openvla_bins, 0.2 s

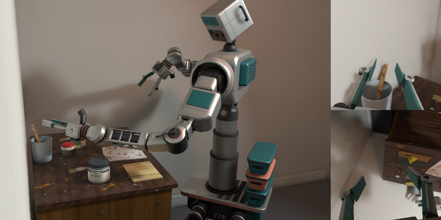R -122 -125 2142, -67 74 7, 53 54 -66, 106. L -529 59 1669, -93 -20 32, 33 -5 94, 50. Camera 1547, 2 -96 -26

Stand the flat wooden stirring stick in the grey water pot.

128 128 128 128 128 128 187 143 123 121 128 128 128 89
